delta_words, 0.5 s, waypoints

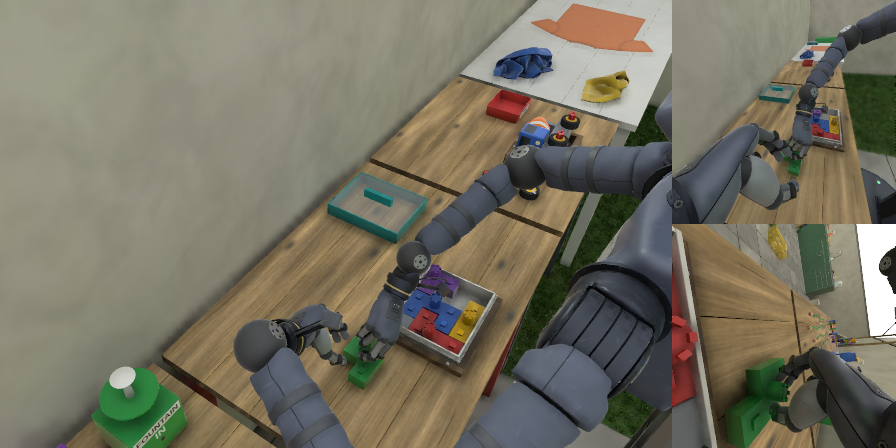R 84 999 701, -54 84 2, -3 1 -100, 31, tips 15 23 124, 23 70 125, 6 70 125, -10 40 66, -21 39 59. L 21 790 551, 53 84 2, 3 0 -100, 34, tips 15 -22 124, 24 -71 125, 6 -71 125, -10 -41 65, -22 -39 60. Base. Camera 1054, 1 67 74, 100 -2 0

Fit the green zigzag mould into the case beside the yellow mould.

R down 2 close 23t500505500i500492500m500492500r500501500l500500500 L right 0 open 1t500501500i500499500m500500500r500500499l500500500
